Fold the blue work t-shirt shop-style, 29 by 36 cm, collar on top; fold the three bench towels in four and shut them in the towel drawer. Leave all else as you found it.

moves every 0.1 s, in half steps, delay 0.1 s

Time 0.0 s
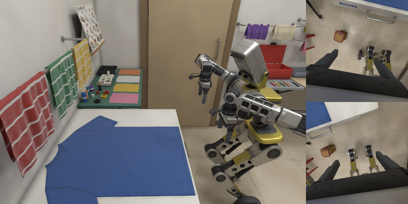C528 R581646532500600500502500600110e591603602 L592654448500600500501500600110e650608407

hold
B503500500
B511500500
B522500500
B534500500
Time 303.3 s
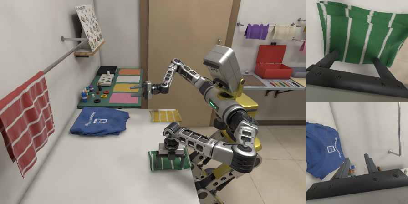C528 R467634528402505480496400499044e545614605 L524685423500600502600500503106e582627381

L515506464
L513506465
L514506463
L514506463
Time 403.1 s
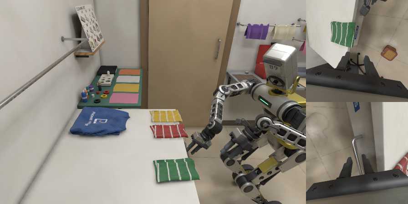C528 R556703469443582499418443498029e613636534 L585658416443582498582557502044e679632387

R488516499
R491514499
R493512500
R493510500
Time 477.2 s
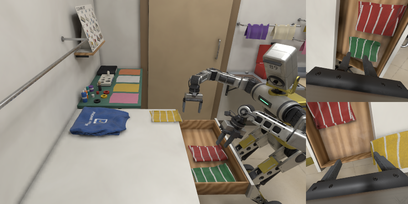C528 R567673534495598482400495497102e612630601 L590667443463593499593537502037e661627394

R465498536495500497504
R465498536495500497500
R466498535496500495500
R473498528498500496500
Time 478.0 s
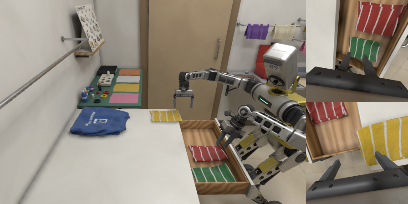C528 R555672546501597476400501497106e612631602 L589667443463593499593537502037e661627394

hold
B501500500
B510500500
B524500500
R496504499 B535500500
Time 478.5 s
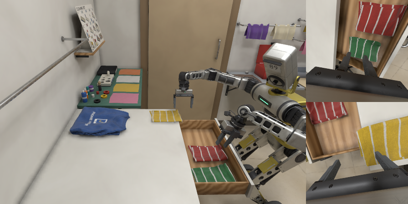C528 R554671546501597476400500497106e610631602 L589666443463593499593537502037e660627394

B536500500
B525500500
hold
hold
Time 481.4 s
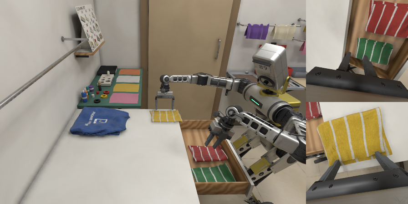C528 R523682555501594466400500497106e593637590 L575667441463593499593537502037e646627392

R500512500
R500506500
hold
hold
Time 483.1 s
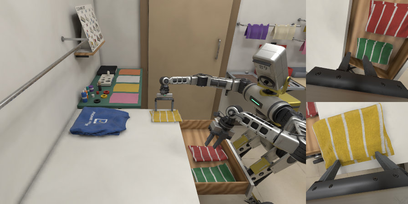C528 R523685555501594466400500497106e593638590 L575667441463593499593537502037e646627392

R500506490
R500506490
R501506488
R499504487
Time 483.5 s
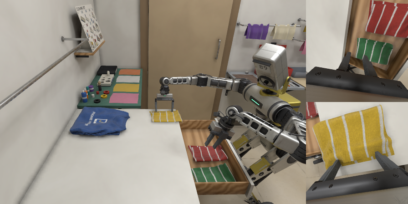C528 R523685553501594466400500497106e593638590 L575667441463593499593537502037e646627392

R499504487
R499504487
R501504488
R501504488
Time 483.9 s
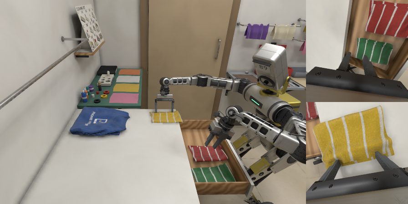C528 R523685551501594466400500497106e592638589 L575667441463593499593537502037e646627392

R501506488
R499506487
R500506490
hold
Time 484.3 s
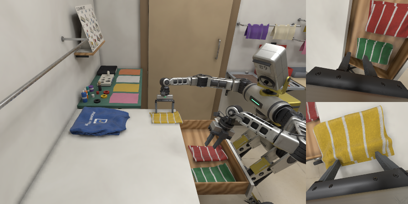C528 R524685549501594466400500497106e592638588 L575667441463593499593537502037e646627392

R500506497
hold
hold
L492500511500504503500
L482498522501510506495
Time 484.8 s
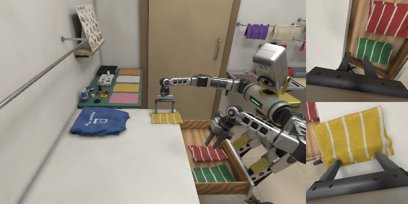C528 R524685548501594466400500497106e592638587 L575667441463593499593537502037e646627392

L474496533501514506500
L467496543501518508496
L464498548502520511500
L464498548502520511496
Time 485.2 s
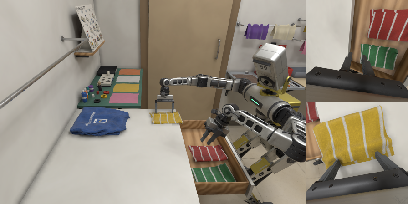C528 R524685548501594466400500497106e592638587 L569666449458591505590542492029e642627395

L464498548503520510500
L465498549503520510496
L467500547502520511500
L465500549502520511496e476498520
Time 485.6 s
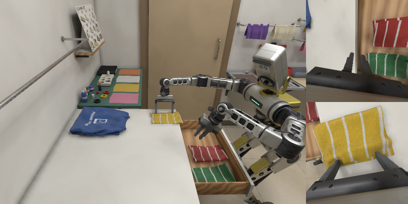C528 R524685548501594466400500497106e592638587 L561666460453587513585549479021e636628399

L465500549504520512500
L468500549502520511497
L470500550503518510500
L469500551504516508500
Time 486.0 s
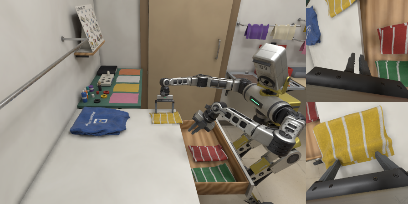C528 R524685548501594466400500497106e592638587 L554666470449583522576556468014e630628403

L470502550504516508500
L472502551505514506497
L472504554505514506500
L472506554505514506500
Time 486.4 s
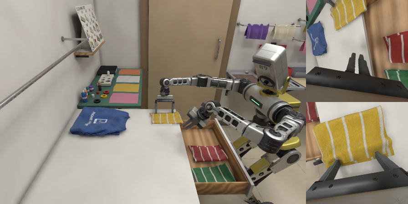C528 R524685548501594466400500497106e592638587 L548666481447579531570561462011e624630409

L473508552504514505500
L472508554504514505500e475508536
L472508554504514508500e479504534
L473510552504514508497e477514535
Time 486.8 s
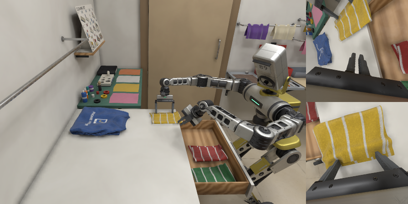C528 R524685548501594466400500497106e592638587 L542667493448576539562565456011e618633417

L473512552505514506500e480516535
L475512553505514506500
L475514553504514505500
L473512552504514505495
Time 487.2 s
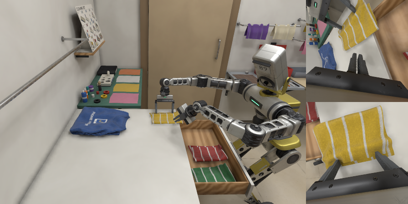C528 R524685548501594466400500497105e592639587 L536670506449572548553570452006e613637428

L473516549505514506500
L474514548505514506500
L475518546504512505500
L472518546504510505500
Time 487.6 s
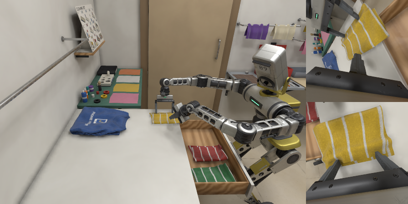C528 R524685548501594466400500497105e592639587 L531673516452569554546573449000e610640435

L472524544502506504500
L472530539
L478526531
L485522521500500500500
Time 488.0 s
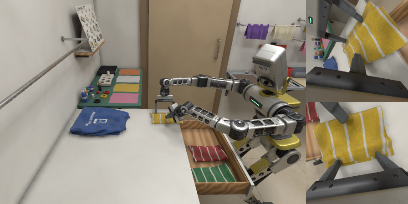C528 R524685548501594466400500497105e592639587 L525679525453567557543574448000e607645447

L490512510
hold
hold
hold
hold
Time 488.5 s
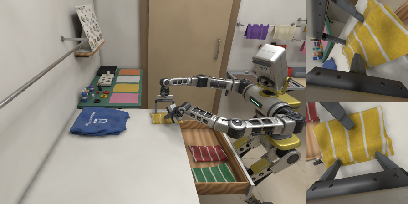C528 R524685548501594466400500497105e592639587 L523681527453567557543574448000e607646452

L500502500
hold
L500504500
L500504500
L500504500
L500504500
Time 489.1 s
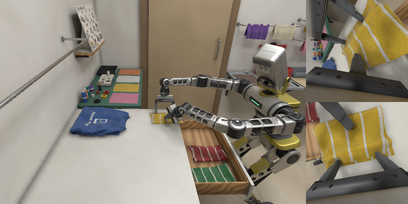C528 R524685548501594466400500497105e592639587 L523681527453567557543574448000e607646452

L498504499
L498504499
L500504500
hold
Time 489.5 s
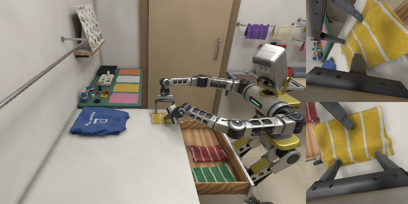C528 R524685548501594466400500497105e592639587 L523682527453567557543574448000e607647452

L500504500
hold
L500504500
L500504500
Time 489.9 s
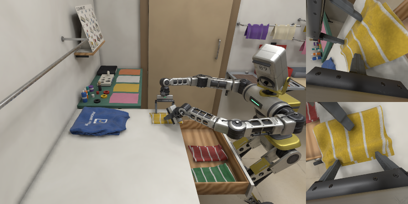C528 R524685548501594466400500497105e592639587 L523682527453567557543574448000e607647452

L498504499
L497504500
L499504502
hold
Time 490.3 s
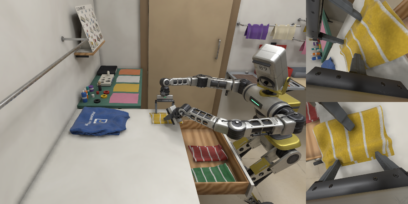C528 R524685548501594466400500497105e592639587 L523683527453567557543574448000e607647452

L500502500
hold
L500502500
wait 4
L500502500
hold
hold
hold
L500502500
hold
L500504500
hold
L500502500500500500500
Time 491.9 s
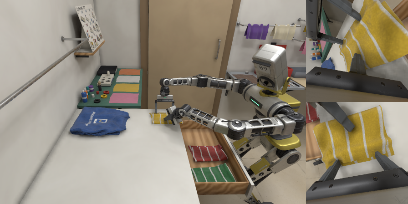C528 R524685548501594466400500497105e592639587 L523684527452567557543574449000e607648452

hold
R501506498498500499500
R501506496493500500500
R500506493486500500500
R500506493481500499500
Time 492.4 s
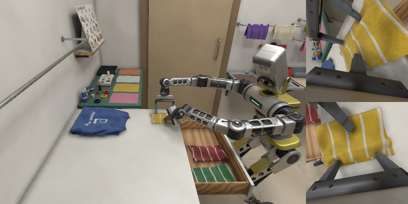C528 R524685548501593463400500497105e592639588 L523684527452567557542575449000e607648452

R500506490481500499500
R500506490481500499500
R500506490481500499500
R500506490
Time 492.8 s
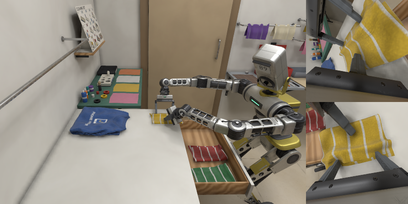C528 R524684546501587450400500497105e593642590 L523684527452567557542575449000e607648452

R501506488
R501506488
R500504490
R500504493
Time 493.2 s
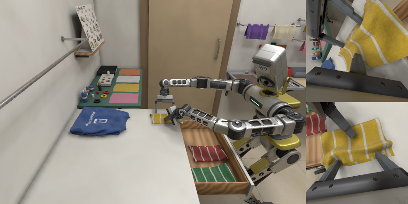C528 R524684544502585447400500497105e593643590 L523684527452567557542575449000e607648452

hold
hold
hold
R500508497512500501500
R500510497524500500500
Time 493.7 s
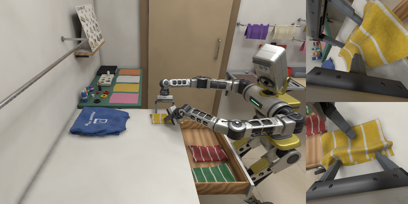C528 R524684543501585447400500497105e593643590 L523684527452567557542575449000e607648452

R501510496532500500500
R500510497532500500500
R500510497532500500500
R501510498530500502500
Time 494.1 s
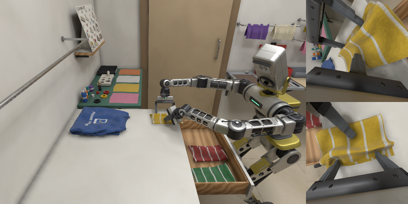C528 R524685543501594465400500497105e591639585 L524684527452567557542575449000e607648452

R500510500524500500500
R500510500520500499503
R500508500517500500500
R501508498517500500500
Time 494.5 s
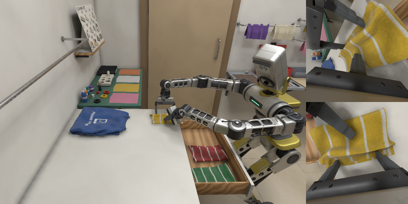C528 R524685543500598483400500497108e590637579 L524684527452567557542575449000e607648452

hold
R500510500
hold
hold
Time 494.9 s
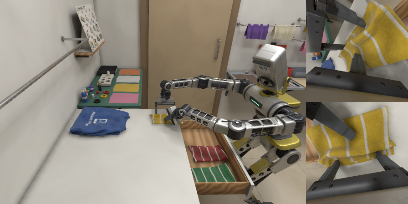C528 R524685543500599490400500497108e590636576 L524684527452567557542575449000e607648452

hold
L500502497
L499502492
L498502489e502494490
L499502487
L499502487
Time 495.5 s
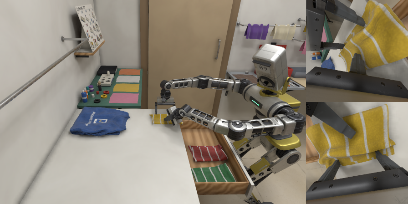C528 R524685543500599490400500497108e590636576 L524684525452567557543575449000e607648450

L500502490
L499502492
L500502490
L498502489
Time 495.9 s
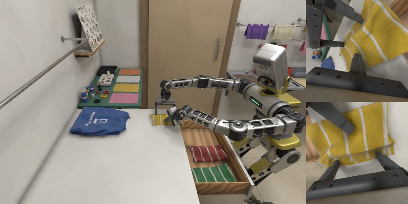C528 R524685543500599490400500497108e590636576 L524684523452567557542575449000e608647448

L498502489
L500502490
L500502490
hold
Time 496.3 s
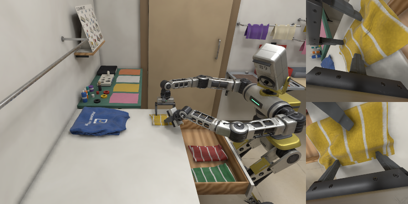C528 R524685543500599490400500497108e590636576 L524684521452567557542575449000e608648446

L500502497
hold
hold
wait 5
R498510499493500500500
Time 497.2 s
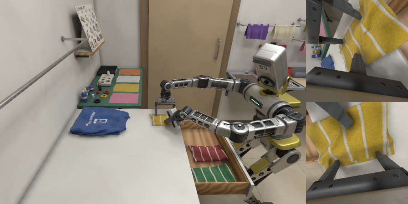C528 R524685543500599490400500497108e590636576 L524684520452567557542575449000e608648446

R500508497478500499500
R501508496470500498500
R500510493467500499500
R501510491468500500500
